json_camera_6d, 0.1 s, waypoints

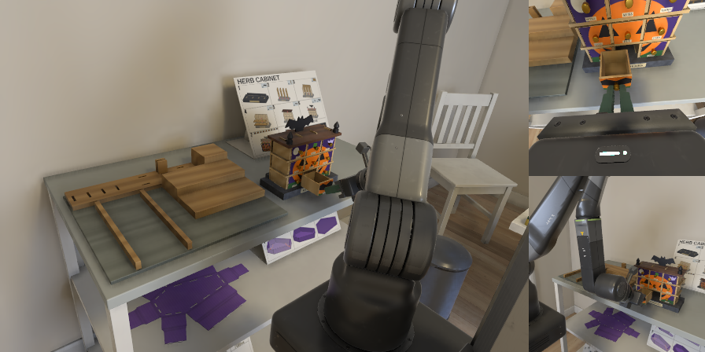R 192 38 1034, -55 19 81, 78 -23 58, 10. Base. Camera 547, 7 -89 -45
{"arm": {"position": [0.192, 0.038, 1.034], "rotation": [-0.292, -0.956, 0.023, 0.782, -0.225, 0.581], "gripper": 0.010}, "base": [0.000, 0.000, 0.000]}

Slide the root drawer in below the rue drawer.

{"arm": {"position": [0.206, 0.038, 1.048], "rotation": [-0.298, -0.954, 0.019, 0.786, -0.234, 0.572], "gripper": 0.000}, "base": [0.000, 0.000, 0.001]}
